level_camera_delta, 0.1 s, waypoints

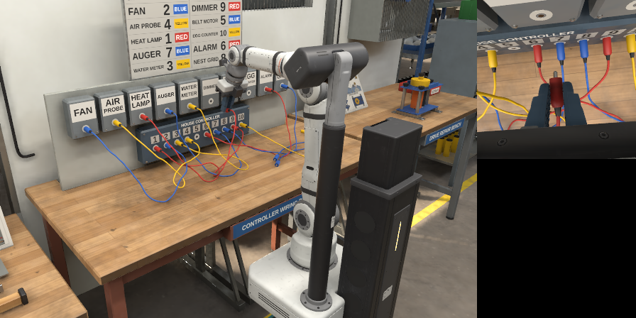R -44 455 1521, -24 93 29, 77 0 64, 14. Base. Camera 661, 0 40 92, 100 -1 0

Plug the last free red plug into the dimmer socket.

R479491519512498510486 B500500500
